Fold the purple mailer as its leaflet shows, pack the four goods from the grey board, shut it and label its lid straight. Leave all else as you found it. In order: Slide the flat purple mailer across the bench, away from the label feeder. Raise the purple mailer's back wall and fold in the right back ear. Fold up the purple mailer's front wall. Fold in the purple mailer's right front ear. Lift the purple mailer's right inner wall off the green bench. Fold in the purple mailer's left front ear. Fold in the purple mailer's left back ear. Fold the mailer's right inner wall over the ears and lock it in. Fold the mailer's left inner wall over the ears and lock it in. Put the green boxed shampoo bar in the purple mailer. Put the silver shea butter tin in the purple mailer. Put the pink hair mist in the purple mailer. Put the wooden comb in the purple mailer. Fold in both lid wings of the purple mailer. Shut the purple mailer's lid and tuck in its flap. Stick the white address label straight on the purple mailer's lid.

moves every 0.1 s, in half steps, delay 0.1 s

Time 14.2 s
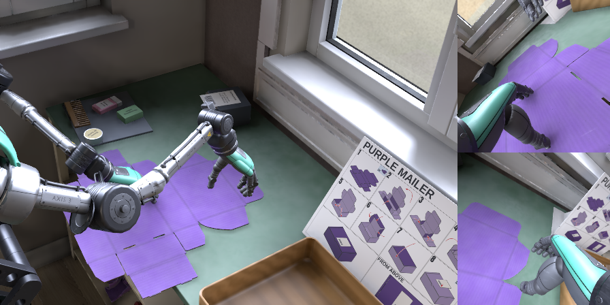C538 R514755537474596493593527527069t515504625i521588626m504589625r488590622l473592608e454708465 L452786546502600501411502455096t516510623i521394624m504394625r487393622l472396602e359715582

R442448462501500488500 Lt500498500
R435452458503500488500e489540433
R431460457503500490500e487534434 Lt500499500m501499501
R429466456503500490500 L498508501
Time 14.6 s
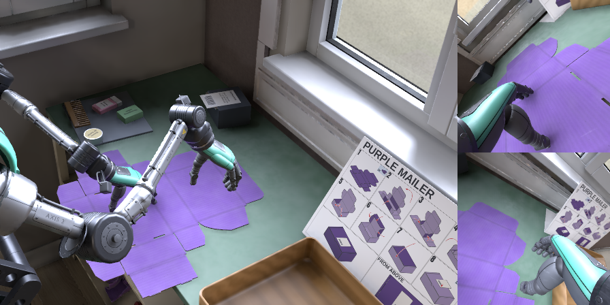C538 R499744529484599496595517527070t515504625i521589626m504589625r488590622l473592608e451718449 L452787546502600501411502455096t515509623i521394624m503394625r487393622l472396602e360714582

R427474456503500490500 Lm501499501
R425484455500500492500
R425494455500500494500
R426502453499500496500
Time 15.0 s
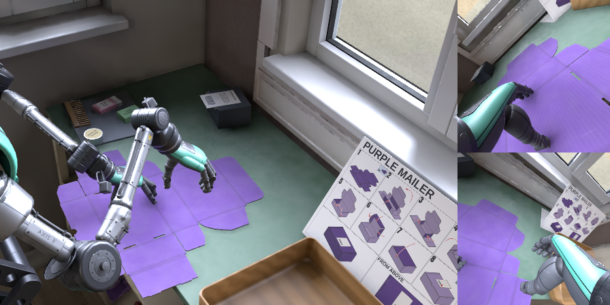C538 R486740520490599497596510527070t515504625i521589626m504589625r488590622l473592608e447723440 L452786546502600501411502455096t516509623i521394624m504394625r487393622l472396602e360714582

R426510453501500498500
R427514456 Lm501498501
R450512470e483508462
R482506489e498500485
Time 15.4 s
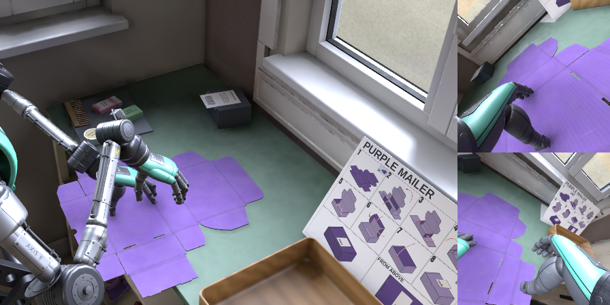C538 R471742511492600498596508527070t515504625i521589626m504589625r488590622l473592608e440728429 L452786546502600501411502455096t516509623i521394624m504394626r487393622l472396602e360714582

R528496518 Lt500502501
R569488543 Lt500502500
R590488557499500502500 Lm501498500
R596496559499500504500
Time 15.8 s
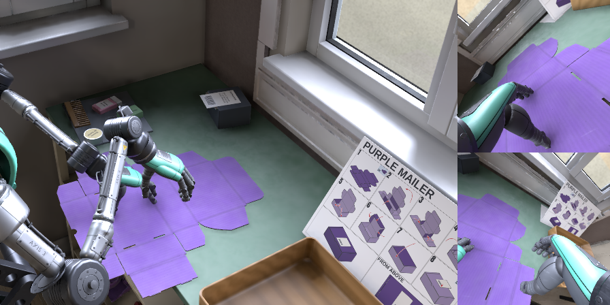C538 R481741517491600497596509527070t515504625i521589626m504589625r488590622l473591608e444725435 L452786546502600501411502455096t516510624i521394624m504395626r487393622l472396602e360714582

R596508559498500506500 Lt499502499m501497499
R594518558500498508500
R593532556500500508500 Lt499502499
R589544553500500508500 Lt499503500
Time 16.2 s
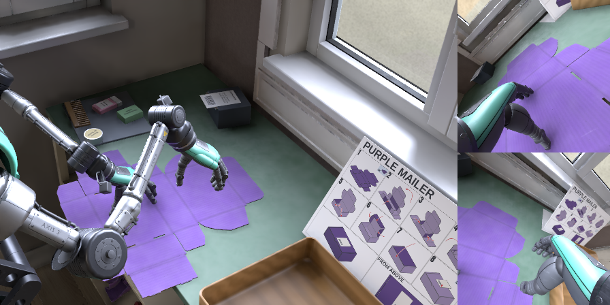C538 R497743527486599496595515527070t515504625i521589626m504589625r488590622l473591608e449721446 L452787546502600501411502455096t515510623i521394624m504394625r487393622l472396602e360714582

R586558542498500506500
R584564527498500506500
R577556492499500504500 Lt499503499
R566538456501500502500
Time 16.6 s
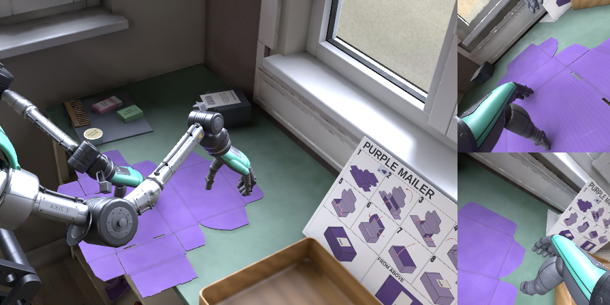C538 R516756534480598493594521527070t515504625i521589626m504589625r488590622l473591608e454711460 L452787546502600501411502455096t515512623i521394624m504394625r487393622l472396602e360714582

R545530431502496501500 Lm500497500
R525528428500488500500
R498528437499480502500e500520438 L498508499497502503500t500502499
R474526450498474506500 L498506499497502505500
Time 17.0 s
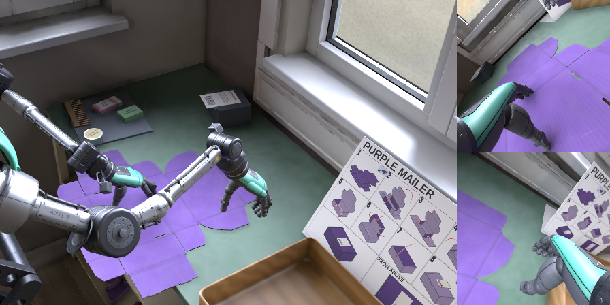C538 R522761521479598492592522532070t515504625i521589626m504589625r488590622l473591608e455713453 L452787546502600501411502455096t515513623i521394624m504394625r487393622l472396602e360714582

R458528458496470507500 Lm501497501
R457528461496470507500 L500508500t500499501
R470518471498480506500 L500508500499500504500t500498501
hold
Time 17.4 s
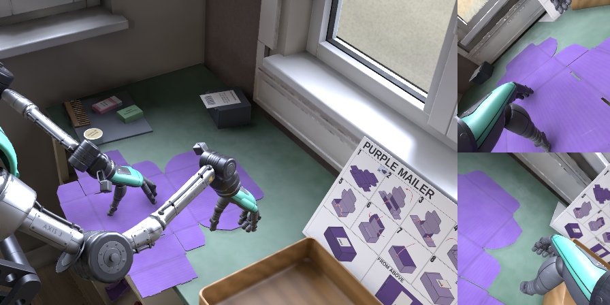C538 R514766512477596486583527549070t515504625i521589626m504589625r488590622l473591608e453717441 L452786546501600500411501455096t515514622i521394624m504394625r487393622l472396602e360714582

R500502500499498502500
R501502502
R503500503500500500500 Lm502498500
R515480521505506495500 L498512501
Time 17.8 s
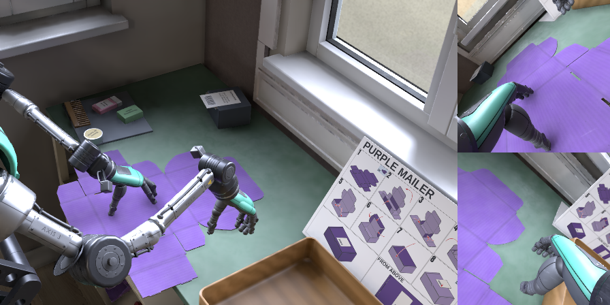C538 R513767512476596485582528551070t515504625i521589626m504589625r488590622l473591608e452718439 L452786546501600501411501455096t515512623i521394624m504394626r487393622l472396602e361714582

R531456546511512490500 L500514500
R543440563514516487500 L506514500497498503500
R543440570514516485500 L516514500497494503500
R532442573516518486500 L524514502497494505500m502497501
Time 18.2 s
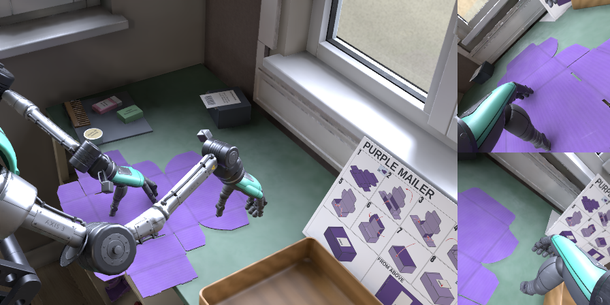C538 R521756523484599496588516544070t515504625i521589626m504589625r488590622l473591608e455714448 L453786546501600501412501453096t515512623i521394624m504395625r487393622l472396602e362715581

R517446577516518486500 L527514501497494505500
R497450582514518485500 L524514502497492505500m501495501
R482456582514516485500 L524514502497492505500
R484470560511510489500 L516502502m501496500
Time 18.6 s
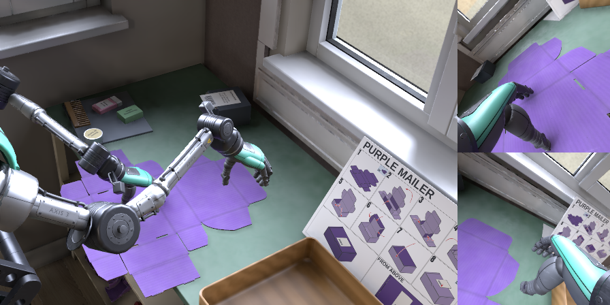C538 R522746538493599507593504535070t515504625i521589626m504589625r488590622l473591608e455712455 L458786546501600501414501449096t515512623i521394624m504394625r487393622l472396602e365715579

L504488501
R501500504 L475480500499504502500
L445480498500510500500m500501500e457486536
L445490496500510500500m499503500
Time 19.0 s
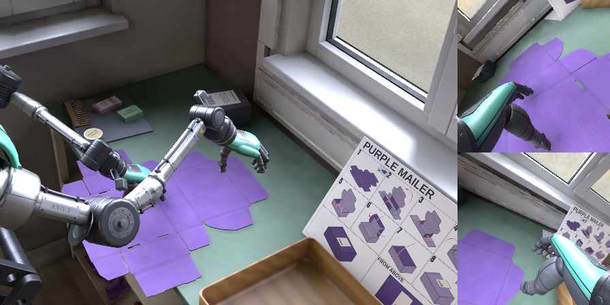C538 R521744544497599511595500533070t515504625i521589626m504589625r488590622l473591608e454712459 L456784546500600500414500449096t515512623i521394624m505390625r487393622l472396602e366715579

L471494499
L494498498
hold
hold
